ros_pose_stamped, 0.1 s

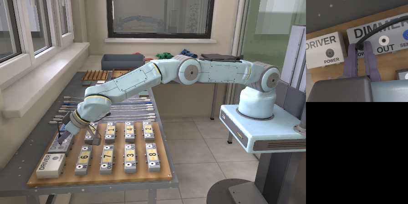R 871 230 75, 68 -4 -73, -6 -100 0, 10. Camera 641 968 500, -10 -92 -37, -99 10 2
pose: {position: {x: 0.8710, y: 0.2297, z: 0.0748}, orientation: {x: 0.931, y: -0.030, z: 0.364, w: 0.011}}
gripper: {position: 0.0103}

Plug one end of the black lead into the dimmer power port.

pose: {position: {x: 0.8707, y: 0.2306, z: 0.0628}, orientation: {x: 0.930, y: -0.030, z: 0.365, w: 0.012}}
gripper: {position: 0.0000}
